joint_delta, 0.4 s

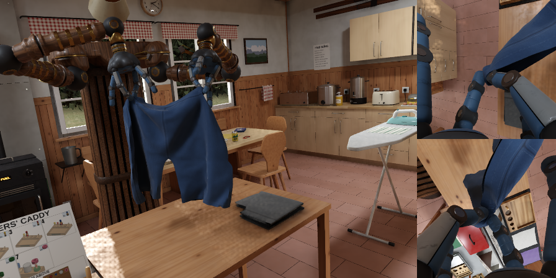R joints 47 98 -71 122 98 -96 137, 589 -131 1439, 16 6 -98, 49 -87 2, 0, tips 0 -9 178, 116 0 177, 3 11 177, -116 0 177. L joints 40 82 -66 100 79 -80 102, 802 81 1439, 40 -41 -82, -71 -71 0, 0, tips 0 6 180, 124 0 174, 8 -7 182, -115 0 177. Torso joints 572. Base. Camera 1796 -564 1481, -82 53 -20, 56 82 -10

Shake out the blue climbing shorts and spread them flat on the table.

R512498505513503498501499t500530476i500500500m497459465r500500500 L502500501488503502485500t500465473i505500496m492555455r500500500
